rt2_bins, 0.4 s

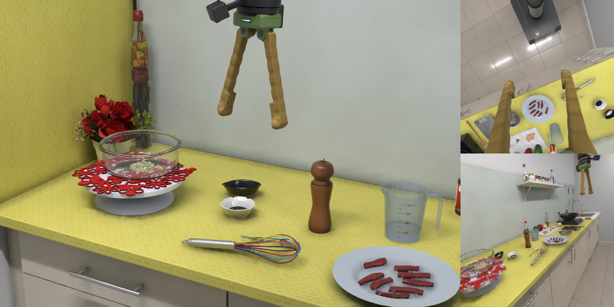R 536 -193 1294, -9 1 -100, 22 97 -1, 96. Camera -454 -716 1631, 82 46 -34, 49 -87 0

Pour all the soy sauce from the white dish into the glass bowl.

0 186 164 93 133 148 78 0
